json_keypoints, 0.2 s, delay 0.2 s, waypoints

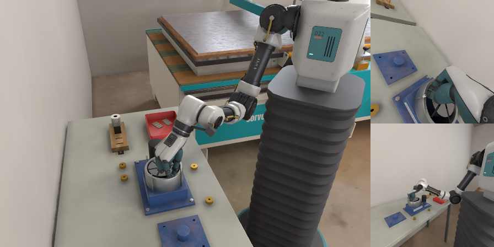R 528 -309 115, 0 0 -100, 96 -30 0, 0, tips 16 39 125, 16 55 126, 6 43 74, -10 40 66, -22 39 59. Base. Camera 1114 103 754, -72 -44 -53, -52 86 -1
{"arm": {"points": [528.0, -309.4, 235.1, 518.7, -306.2, 115.1, 537.8, -312.1, 115.2], "thumb": [15.9, 38.9, 125.2], "index": [16.2, 54.8, 126.3], "middle": [6.0, 43.5, 74.4], "ring": [-9.8, 40.2, 66.4], "little": [-21.5, 39.0, 59.5]}, "base": [0.0, 0.0, 0.000]}

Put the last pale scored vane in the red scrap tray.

{"arm": {"points": [529.0, -310.2, 269.5, 518.9, -306.8, 149.5, 538.1, -312.4, 149.5], "thumb": [15.6, 45.9, 122.8], "index": [17.5, 48.5, 123.9], "middle": [6.0, 43.5, 68.6], "ring": [-9.7, 40.7, 60.8], "little": [-20.9, 40.1, 55.2]}, "base": [-0.5, 0.6, 0.000]}
